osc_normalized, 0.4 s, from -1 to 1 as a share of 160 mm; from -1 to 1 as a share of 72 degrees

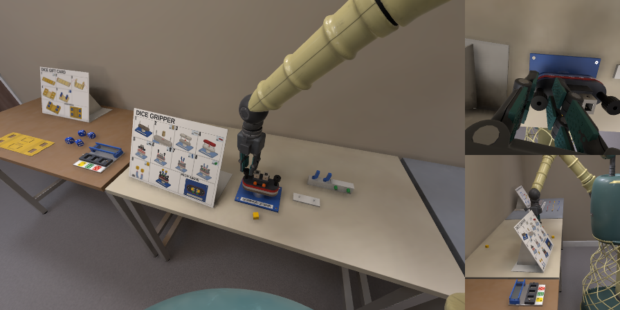R 630 -11 129, 0 0 -100, -43 -90 0, 24. Base. Camera 135 7 604, 76 7 -65, 9 -100 0

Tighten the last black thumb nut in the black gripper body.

[-0.003, -0.002, 0.000, 0.003, -0.001, 0.003, 0.30, 0.000, 0.000, 0.000]
